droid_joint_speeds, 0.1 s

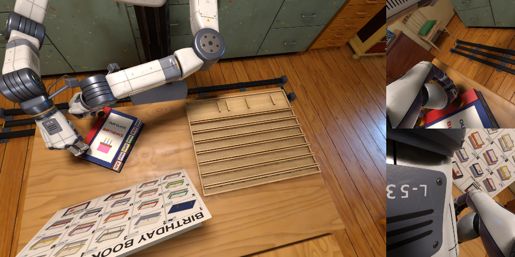R joints 51 20 -44 79 46 -70 1, 661 -79 68, 0 -1 -100, 80 60 -1, 17, tips 17 33 124, 24 65 125, 6 64 125, -10 43 56, -22 42 51. L joints 69 14 -76 73 95 -66 -50, 544 -67 69, 0 0 -100, 18 98 0, 0, tips 23 -48 120, 20 -57 125, 6 -51 123, -10 -41 61, -21 -40 55. Torso joints 658. Base. Camera 815 269 656, -40 3 -92, -11 99 8

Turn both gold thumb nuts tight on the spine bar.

[0.00, 0.00, 0.00, -0.01, 0.00, 0.01, 0.00, 0.99, 0.000, 0.000, 0.000, 0.000, 0.000, 0.000, 0.000, 0.000, 0.000, 0.000, 0.000, 0.000, 0.000, 0.000, 0.000, 0.00, 0.00, 0.00, -0.01, 0.00, 0.00, -0.01, 0.94, 0.000, 0.000, 0.000, 0.000, 0.000, 0.000, 0.000, 0.009, -0.001, 0.000, 0.000, 0.000, 0.000, 0.000, 0.000, 0.000, 0.000, 0.000, 0.00]
